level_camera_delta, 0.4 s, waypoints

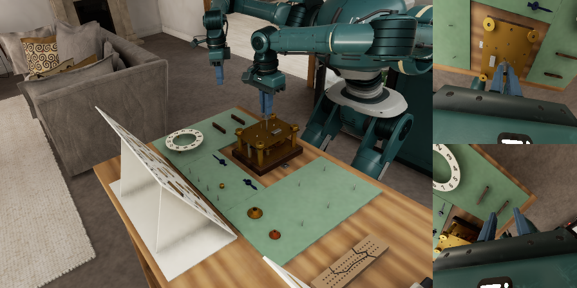R -31 452 1091, 1 100 0, 10 0 99, 34. L 105 459 839, 0 100 0, -56 0 83, 9. Base. Camera 621, -6 56 83, 99 10 0

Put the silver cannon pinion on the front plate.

R500499500500500500500 L500512500500500500491 B500500500
